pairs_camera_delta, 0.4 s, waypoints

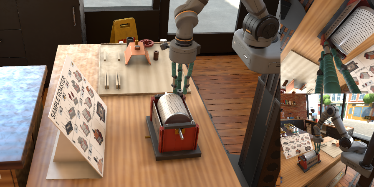R 156 -16 1341, -1 84 54, 1 54 -84, 29. Base. Camera 877, 2 -84 -54

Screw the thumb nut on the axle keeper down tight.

position x=+2 y=+0 z=+0 rotation rx=-0.3 ry=+0.2 rz=+0.0 grip=-1 | base forward=+0 left=+0 turn_left=+0.0
